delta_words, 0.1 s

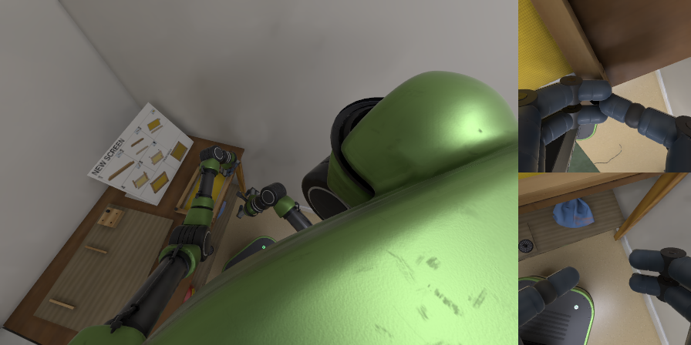R -70 777 262, -37 82 44, 54 -20 82, 40, tips 0 -29 130, 12 28 130, -12 28 131. L -151 824 442, -3 100 -2, 72 3 69, 0, tips 0 5 127, 12 -3 129, -12 -4 129. Base. Head -37 62. Camera 1653, 0 88 47, 100 0 0

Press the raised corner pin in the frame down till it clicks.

R right 0 open 1t500500500i500500500m500500500 L left 1 down 12 near 3 tipaway 0t500498500i500502500m500501501 B500500500
